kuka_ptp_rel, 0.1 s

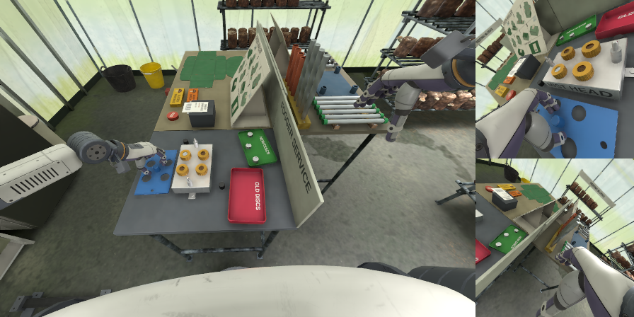R joints 98 89 -63 132 -92 89 -137, 398 -345 311, 0 0 -100, 100 0 0, 96, tips 15 -12 123, 21 106 124, 4 106 125, -13 107 122, -28 104 102. L joints 61 67 -77 107 79 -43 -6, 524 265 28, 0 0 -100, -73 68 0, 44, tips 15 -18 124, 24 -76 125, 6 -77 125, -10 -41 59, -22 -40 53. Torso joints 631. Base. Head -6 52. Camera 125 -8 555, 61 -6 -79, -10 -99 0

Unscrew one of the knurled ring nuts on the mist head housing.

L: PTP_REL {A1 0.64, A2 0.13, A3 0.41, A4 0.83, A5 -0.45, A6 -1.04, A7 1.52}
L: GRIP(50.4)
L: SET_little({little_x 0.2, little_y 0.9, little_z 0.4})
